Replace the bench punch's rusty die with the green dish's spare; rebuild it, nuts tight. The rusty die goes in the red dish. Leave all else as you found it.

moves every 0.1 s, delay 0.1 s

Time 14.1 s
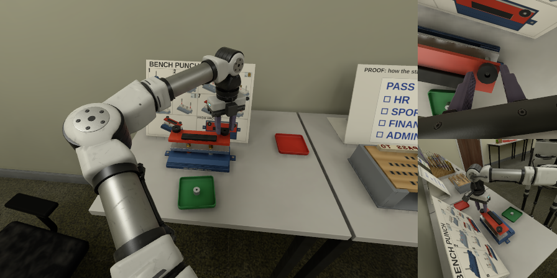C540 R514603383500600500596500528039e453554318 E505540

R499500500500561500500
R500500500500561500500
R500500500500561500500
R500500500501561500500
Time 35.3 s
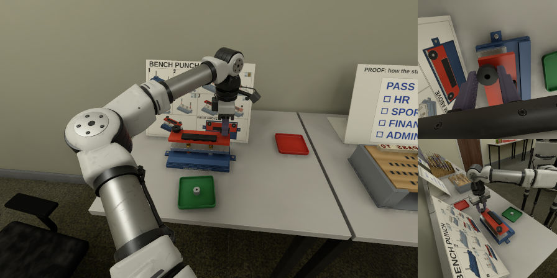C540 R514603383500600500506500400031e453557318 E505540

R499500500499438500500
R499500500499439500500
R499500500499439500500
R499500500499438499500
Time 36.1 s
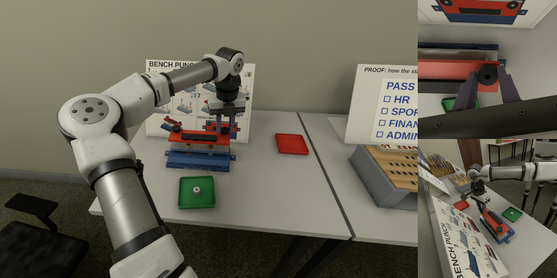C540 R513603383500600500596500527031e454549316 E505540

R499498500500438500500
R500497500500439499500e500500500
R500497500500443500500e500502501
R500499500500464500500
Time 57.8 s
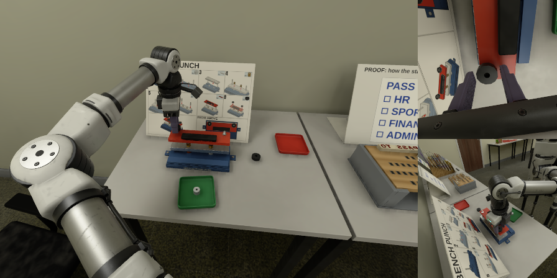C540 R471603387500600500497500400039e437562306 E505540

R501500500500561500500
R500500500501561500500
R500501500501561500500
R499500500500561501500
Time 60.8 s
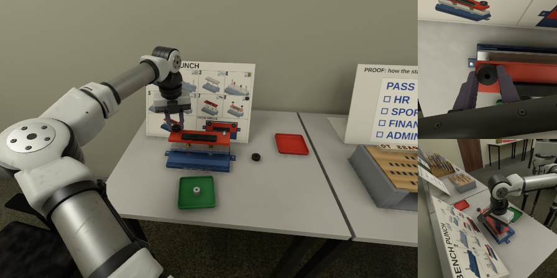C540 R471603387500600500595500530030e439552303 E505540

R499500500500438499500e502493499
R499500500500438500500e500499500
R499500500499438500500
R499500500500438500500e500500500
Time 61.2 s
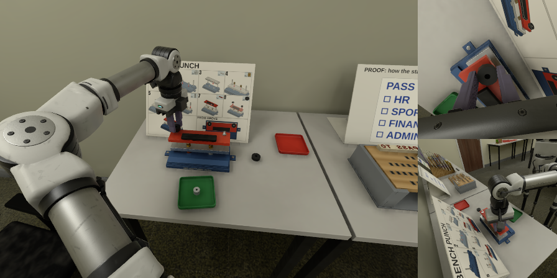C540 R471603387500600500536500593030e439549303 E505540

R499500500499438500500e501500501
R499500500499442500515
R499500500500464500509
R499500500500491500500
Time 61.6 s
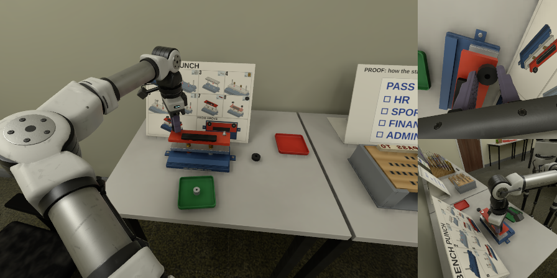C540 R471603387500600500451500587030e440548303 E505540

R499500500500522500500
R500500500500547500500
R500500500500559501500
R500500500500561501500
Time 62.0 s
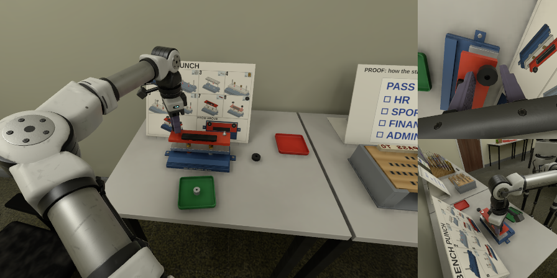C540 R471603387500600500472500596039e439549303 E505540

R500500500500561500500e497514503
R501501500500561500500
R500501500501561500500
R500500500501561500500
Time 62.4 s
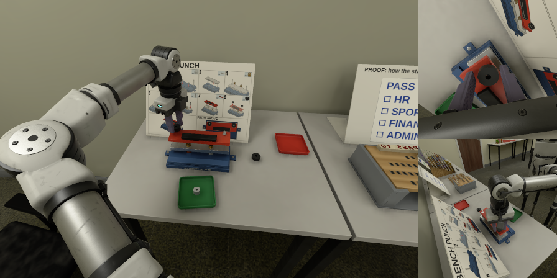C540 R471603387500600500557500582039e438554304 E505540

R500500500500561500500
R500500501500561501500
R500501500500561501500
R500501500500561500500
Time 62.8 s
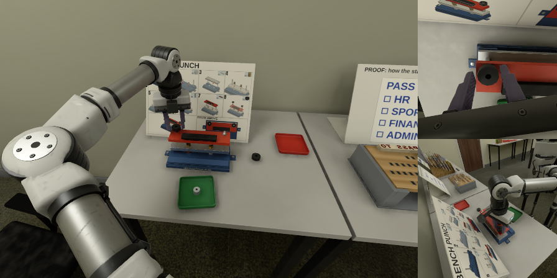C540 R471603387500600500600500507039e438558305 E505540

R500500500501561500500
R500500500501561500500
R500500500500561500500
R500500500500561500500
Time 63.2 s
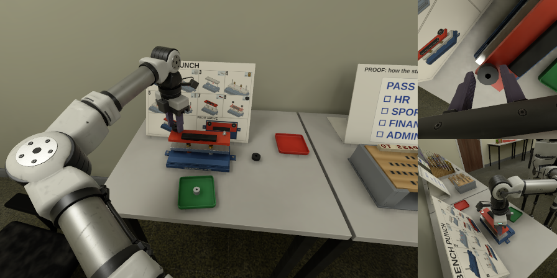C540 R471603387500600501568501427039e437561305 E505540

R501500500500561500500
R500500500500561501500
R500500500500561501500e501496500
R500500500500561500500
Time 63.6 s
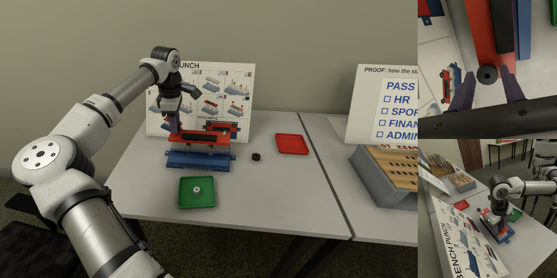C540 R471603387500600500485500401039e437563306 E505540

R500500500500561500500
R500501500500561500500
R500500500501561500500
R500499500501557500483
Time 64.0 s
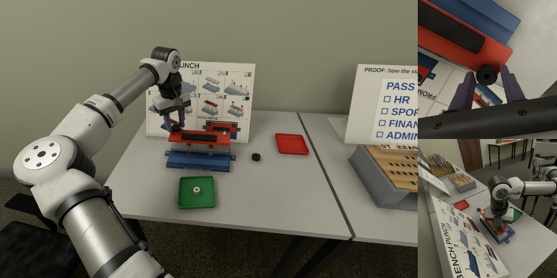C540 R471603387500600500414500449039e437563306 E505540

R500500500500536500500
R500500500500514500500
R500500500
hold
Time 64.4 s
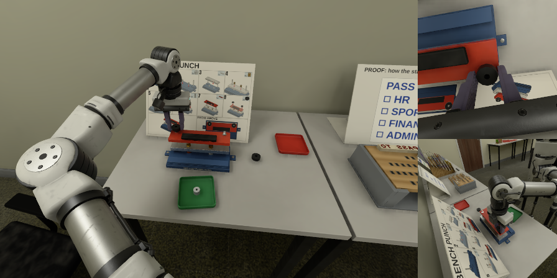C540 R471603387501600500400501502031e437564306 E505540

hold
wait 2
R499500500500475500500
R499500500500450500500
R499500500499439500500
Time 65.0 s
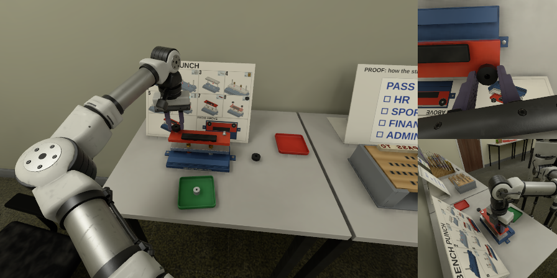C540 R471603387501600500402501479031e437564306 E505540

R499500500499438500500
R499500500500438500500
R499500500500438500500
R499500500499438500500
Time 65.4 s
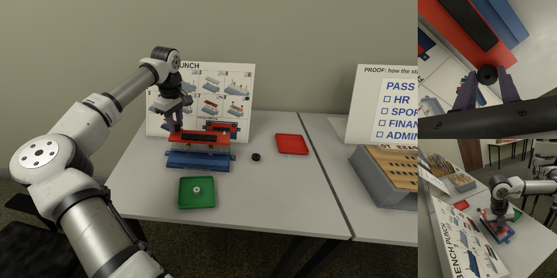C540 R471603387500600501455501411031e437562305 E505540

R499500500499438500500
R499500500499438500500
R499500500499438500500
R499500500499438500500
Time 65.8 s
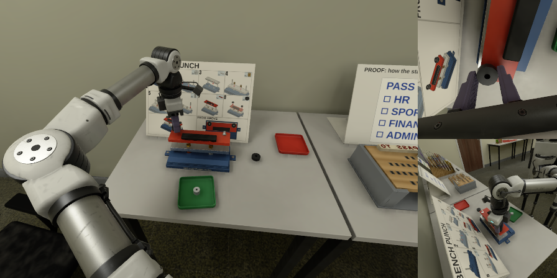C540 R471603387500600501541501409031e437559305 E505540

R499500500499438499500
R499500501500438499500
R499500501500438499500
R499500501500438499500
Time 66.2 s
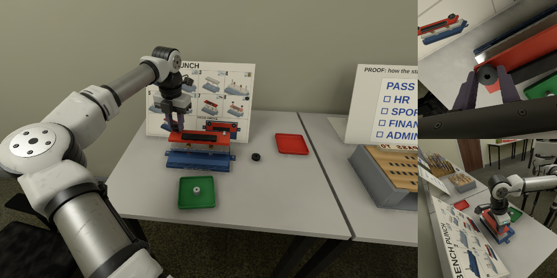C540 R471603387500600500597500475031e438555304 E505540

R499500501500438499500
R499500501500438499500
R499499501500438500500
R499499501500438500500
